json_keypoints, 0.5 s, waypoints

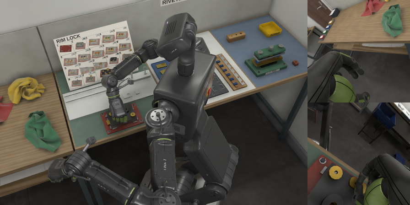R 330 18 856, 0 -1 -100, -70 71 -1, 0, tips 17 40 105, 19 51 106, 7 45 63, -10 42 56, -22 41 51. L 300 485 1101, 0 -1 -100, -100 0 0, 36, tips 15 -21 125, 24 -72 126, 6 -72 126, -10 -40 66, -22 -39 60. Base. Camera -233 861 2169, 27 -59 -76, -92 -39 -2
{"right": {"points": [330.0, 18.8, 976.3, 337.5, 10.6, 856.4, 323.4, 24.8, 856.2], "thumb": [17.4, 39.6, 105.0], "index": [19.4, 50.7, 106.2], "middle": [6.6, 45.0, 62.9], "ring": [-10.3, 41.7, 56.2], "little": [-21.9, 41.2, 51.1]}, "left": {"points": [299.3, 485.9, 1220.7, 271.5, 485.0, 1100.6, 327.9, 484.9, 1100.8], "thumb": [15.5, -20.7, 124.8], "index": [24.2, -72.0, 125.5], "middle": [6.1, -72.3, 125.5], "ring": [-9.8, -40.2, 65.9], "little": [-21.5, -39.3, 59.6]}, "base": [0.0, 0.0, 0.000]}

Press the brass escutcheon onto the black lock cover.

{"right": {"points": [330.1, 18.3, 980.3, 343.7, 4.4, 860.5, 318.2, 30.1, 860.1], "thumb": [17.3, 25.1, 106.6], "index": [17.4, 68.7, 107.2], "middle": [6.6, 43.7, 73.5], "ring": [-9.9, 40.1, 65.8], "little": [-20.8, 38.6, 59.5]}, "left": {"points": [299.6, 485.4, 1220.7, 271.8, 484.6, 1100.6, 328.3, 484.6, 1100.8], "index": [24.2, -72.1, 125.6], "middle": [6.1, -72.1, 125.5], "ring": [-9.8, -40.3, 65.4], "little": [-21.4, -39.3, 59.3]}, "base": [0.0, -0.1, 0.000]}
